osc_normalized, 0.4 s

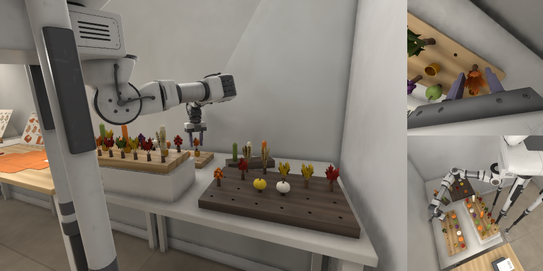R 740 293 81, 0 0 -100, 93 -36 -1, 45. Base. Camera 49 -531 382, 65 72 -23, 73 -68 -5

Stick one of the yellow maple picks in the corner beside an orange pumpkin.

[0.000, 0.000, 0.050, 0.000, 0.000, 0.000, 0.02, 0.000, 0.000, 0.000]
